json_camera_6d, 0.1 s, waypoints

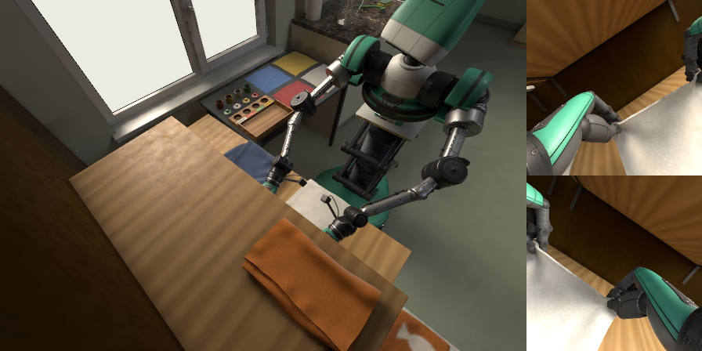R -8 165 881, -18 89 41, -56 25 -79, 0, tips 15 42 124, 22 52 126, 5 49 125, -12 47 122, -28 49 109. L 123 268 791, -45 70 56, 69 -13 71, 0, tips 14 -41 125, 22 -53 126, 6 -51 125, -13 -47 122, -28 -49 109. Base. Camera 949, -6 -58 -81
{"right": {"position": [-0.008, 0.165, 0.881], "rotation": [0.810, 0.371, -0.455, -0.559, 0.250, -0.791], "gripper": 0.000, "thumb": [0.015, 0.042, 0.124], "index": [0.022, 0.052, 0.126], "middle": [0.005, 0.049, 0.125], "ring": [-0.012, 0.047, 0.122], "little": [-0.028, 0.049, 0.109]}, "left": {"position": [0.123, 0.268, 0.791], "rotation": [-0.569, -0.706, 0.422, 0.691, -0.132, 0.710], "gripper": 0.000, "thumb": [0.014, -0.041, 0.125], "index": [0.022, -0.053, 0.126], "middle": [0.006, -0.051, 0.125], "ring": [-0.013, -0.047, 0.122], "little": [-0.028, -0.049, 0.109]}, "base": [0.000, 0.000, 0.000]}

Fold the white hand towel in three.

{"right": {"position": [0.017, 0.146, 0.896], "rotation": [0.810, 0.373, -0.452, -0.557, 0.251, -0.792], "gripper": 0.000, "thumb": [0.022, 0.085, 0.096], "index": [0.018, 0.025, 0.112], "middle": [0.005, 0.037, 0.119], "ring": [-0.012, 0.047, 0.122], "little": [-0.027, 0.049, 0.109]}, "left": {"position": [0.149, 0.250, 0.807], "rotation": [-0.573, -0.703, 0.421, 0.688, -0.134, 0.713], "gripper": 0.001, "thumb": [0.022, -0.086, 0.096], "index": [0.018, -0.025, 0.112], "middle": [0.005, -0.038, 0.118], "ring": [-0.013, -0.047, 0.122], "little": [-0.028, -0.049, 0.109]}, "base": [0.001, 0.000, 0.000]}
